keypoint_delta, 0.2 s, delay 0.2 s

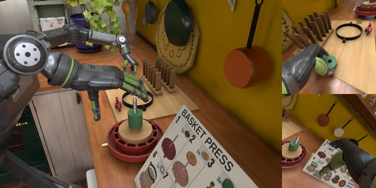R -54 279 421, 30 94 12, 88 -33 34, 96, tips 15 -12 123, 21 106 124, 4 106 125, -13 107 122, -28 104 102. L -77 559 1145, -19 91 -37, -88 0 47, 27, tips 15 -16 124, 15 -73 125, 7 -44 68, -10 -40 61, -21 -40 55. Base. Camera 1502, 0 51 86, 100 1 0

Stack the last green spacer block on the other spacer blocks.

R500500500500500500500500500 L504454475512501493487501507t502476495i503523494m500500496r500499496l500499497 B500500500
